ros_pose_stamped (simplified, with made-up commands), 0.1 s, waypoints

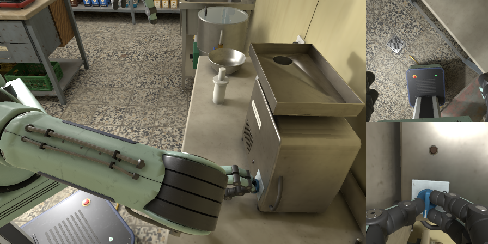R 507 -566 71, 71 -70 -7, 4 -6 100, 3, tips 0 -14 176, 15 12 178, -15 11 177. L 530 -44 431, 0 0 -100, 0 -100 0, 152, tips 0 92 177, 15 -91 178, -15 -91 178. Camera 114 -711 669, 50 53 -68, 73 -68 1
right_pose: {position: {x: 0.5069, y: -0.5659, z: 0.0713}, orientation: {x: 0.678, y: 0.277, z: 0.265, w: 0.627}}
right_gripper: {position: 0.0032}
right_thumb: {thumb_x: 0.0000, thumb_y: -0.0141, thumb_z: 0.1762}
right_index: {index_x: 0.0152, index_y: 0.0123, index_z: 0.1776}
right_middle: {middle_x: -0.0152, middle_y: 0.0108, middle_z: 0.1773}
left_pose: {position: {x: 0.5303, y: -0.0438, z: 0.4306}, orientation: {x: -1.000, y: 0.000, z: 0.000, w: 0.000}}
left_gripper: {position: 0.1523}
left_thumb: {thumb_x: 0.0000, thumb_y: 0.0921, thumb_z: 0.1766}
left_index: {index_x: 0.0152, index_y: -0.0906, index_z: 0.1780}
left_middle: {middle_x: -0.0152, middle_y: -0.0906, middle_z: 0.1780}

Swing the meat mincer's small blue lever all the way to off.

right_pose: {position: {x: 0.5076, y: -0.5653, z: 0.0739}, orientation: {x: 0.603, y: 0.428, z: 0.116, w: 0.663}}
right_gripper: {position: 0.0000}
right_thumb: {thumb_x: 0.0000, thumb_y: 0.0071, thumb_z: 0.1662}
right_index: {index_x: 0.0152, index_y: -0.0034, index_z: 0.1710}
right_middle: {middle_x: -0.0152, middle_y: -0.0049, middle_z: 0.1706}
left_pose: {position: {x: 0.5303, y: -0.0439, z: 0.4299}, orientation: {x: -1.000, y: 0.000, z: 0.000, w: 0.000}}
